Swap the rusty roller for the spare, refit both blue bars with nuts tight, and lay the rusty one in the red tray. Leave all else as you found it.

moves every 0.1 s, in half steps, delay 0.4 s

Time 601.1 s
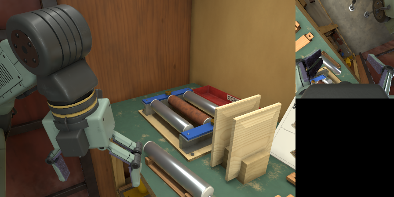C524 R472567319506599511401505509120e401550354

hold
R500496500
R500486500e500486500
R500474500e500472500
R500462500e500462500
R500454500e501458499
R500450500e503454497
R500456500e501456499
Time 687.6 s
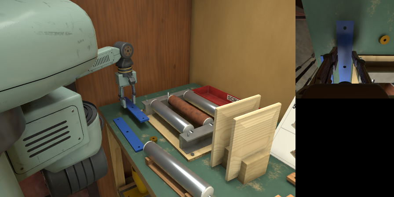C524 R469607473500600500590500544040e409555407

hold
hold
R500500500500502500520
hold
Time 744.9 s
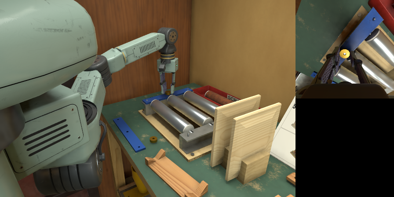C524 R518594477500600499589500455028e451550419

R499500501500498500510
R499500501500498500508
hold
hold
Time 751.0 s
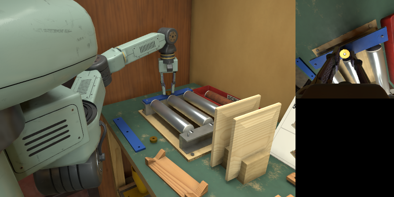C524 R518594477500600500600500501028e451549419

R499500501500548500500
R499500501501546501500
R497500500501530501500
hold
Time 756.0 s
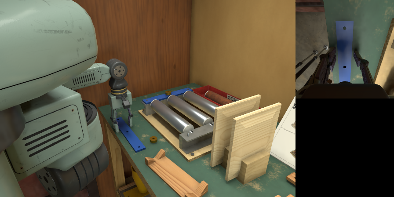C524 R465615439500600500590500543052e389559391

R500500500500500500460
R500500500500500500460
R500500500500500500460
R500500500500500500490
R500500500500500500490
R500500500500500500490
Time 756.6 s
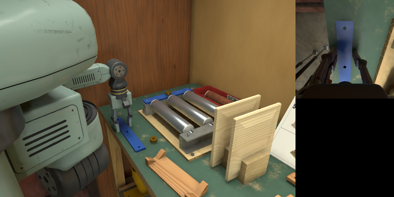C524 R465615439500600500590500543046e389559391

R500490500
R500472500
R507446496500494500500
R520420489497482500500
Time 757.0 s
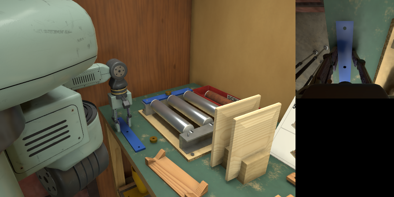C524 R465615439500600500590500543040e389559391

R539412482497468500500
R561418472500452500500
R577430462500444500500
R589442457500440500500
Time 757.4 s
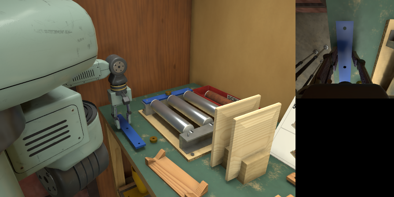C524 R466611439500600501590500544040e389555391

R594456454499440499500
R600466451499440499500e571456531
R603474451499438499500e577478540
R603482451499438499500e581488541
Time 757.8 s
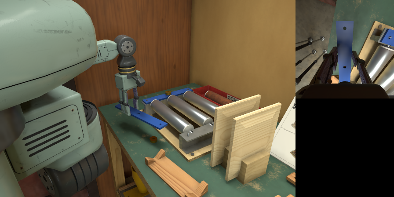C524 R478591433500600500569500572040e397542395

R604490450499440499500e585494540
R603498448500440497500e591508540
R601504450501440499500e594504532
R604510450500440497500e600512529
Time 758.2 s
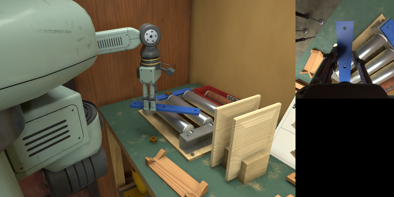C524 R497584424499600500535500594040e413533402

R594516454500450497500e591516523
R577526462500468497500
R554530473500484497500
R529532486
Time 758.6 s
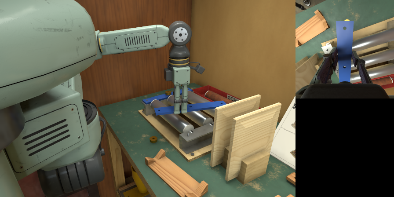C524 R523583411499600500483500598040e434532410

R509526497499498499500
hold
R499502501501500499500
hold
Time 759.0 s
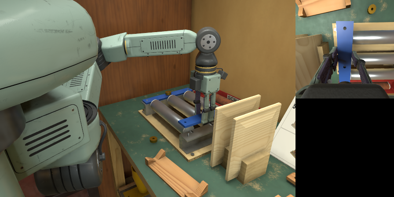C524 R540588403499600500457500590040e451534414

hold
hold
R500502500
R500506500
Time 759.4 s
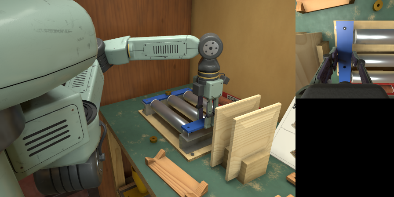C524 R542591402500600499456500590040e452535414

R500508500
R500508500
R500510500
R500510500
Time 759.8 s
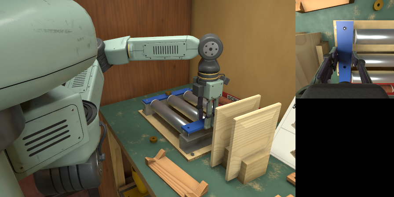C524 R542592402500600500456500590040e452535414

R500510500
R500510500
R500510500
R500508500
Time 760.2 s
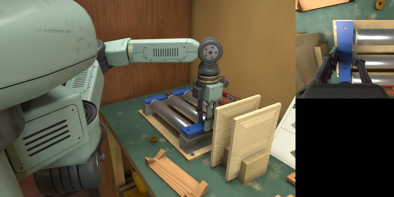C524 R542594402500600500456500590040e452536415

R500510500
R500508500
hold
hold
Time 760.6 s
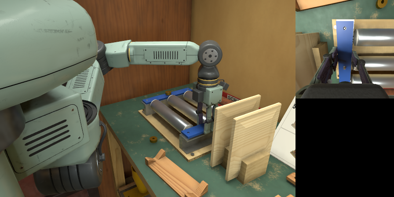C524 R542597403500600500456500590040e452537415

R500502500500500500512
hold
hold
hold
hold
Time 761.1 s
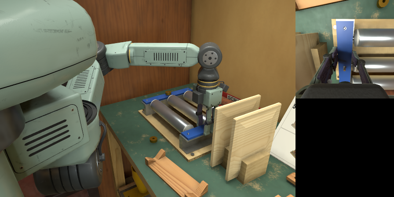C524 R542598403500600500456500590040e452538415

hold
R500492500
R500476500
R497466500
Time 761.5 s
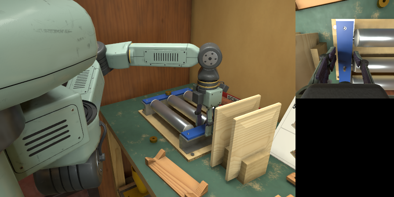C524 R542598403500600500456500590052e452538415

R490464501501500499500
R477468505504498496500
R456476512510496493500e441508499
R433484517516496488500e414530500
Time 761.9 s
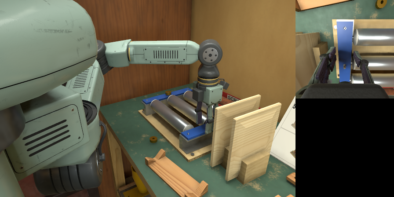C524 R542595403500600500456500590052e452537415

R415492521516494485500e389528488
R403500523512492489500
R400510523506490494500
R403522523496490501500
